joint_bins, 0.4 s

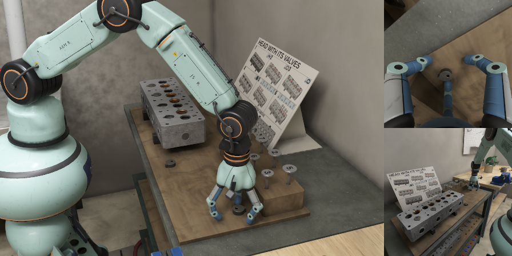R joints 39 48 86 5 43 -164, 437 -363 30, -1 1 -100, -52 85 1, 70, tips 0 -43 145, 37 21 145, -38 22 146. Torso joints 313. Base. Camera 147 -1128 681, 21 86 -45, 97 -26 -4

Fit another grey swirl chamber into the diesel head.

134 130 124 128 130 122 125 128 128 128 128 128 128 128 128 128 128 128 128 128
